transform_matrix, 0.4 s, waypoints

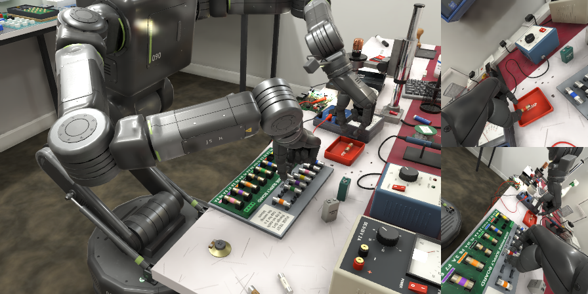R 516 -151 51, 0 -1 -100, 9 100 -1, 0, tips 15 36 124, 16 57 125, 7 44 67, -10 41 60, -21 40 54. L 590 80 59, 0 1 -100, -99 12 0, 5, tips 15 -32 124, 16 -60 125, 6 -43 73, -10 -40 65, -22 -39 59. Base. Camera 725 -779 516, -43 73 -53, 87 50 -1
right matrix: -0.996 0.089 -0.001 0.516 0.089 0.996 -0.005 -0.151 0.001 -0.005 -1.000 0.051; gripper: 0.000; thumb: 0.015 0.036 0.124; index: 0.016 0.057 0.125; middle: 0.007 0.044 0.067; ring: -0.010 0.041 0.060; little: -0.021 0.040 0.054
left matrix: -0.121 -0.993 -0.001 0.590 -0.993 0.121 0.005 0.080 -0.005 0.001 -1.000 0.059; gripper: 0.005; thumb: 0.015 -0.032 0.124; index: 0.016 -0.060 0.125; middle: 0.006 -0.043 0.073; ring: -0.010 -0.040 0.065; little: -0.022 -0.039 0.059
base: 0.000 0.000 0.000

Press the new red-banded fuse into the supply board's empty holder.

right matrix: -0.996 0.088 -0.002 0.472 0.088 0.996 -0.004 -0.080 0.002 -0.004 -1.000 0.049; thumb: 0.015 0.041 0.123; index: 0.016 0.052 0.124
left matrix: -0.122 -0.993 -0.002 0.591 -0.993 0.122 0.006 0.080 -0.006 0.002 -1.000 0.063; gripper: 0.006; thumb: 0.015 -0.032 0.125; index: 0.016 -0.062 0.126; middle: 0.006 -0.043 0.074; ring: -0.010 -0.040 0.066; little: -0.021 -0.039 0.060
